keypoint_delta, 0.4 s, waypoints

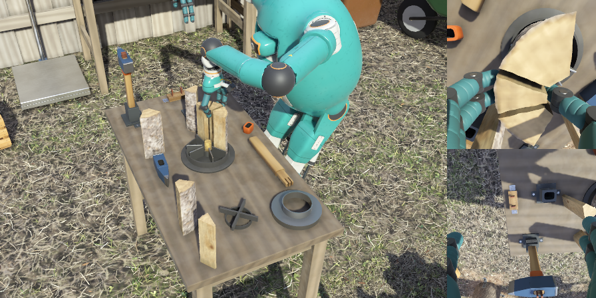R -156 766 1739, 0 100 -1, 40 -1 -91, 126, tips 0 -75 146, 12 74 147, -12 74 147. L -38 985 1418, 1 100 2, -58 2 -81, 42, tips 0 30 145, 12 -30 147, -12 -29 147. Base. Camera 1879, 0 63 77, 100 1 0

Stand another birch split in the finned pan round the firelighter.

R500500500 L500501500496500494504500506t500505500i500496500m500496500 B500500500
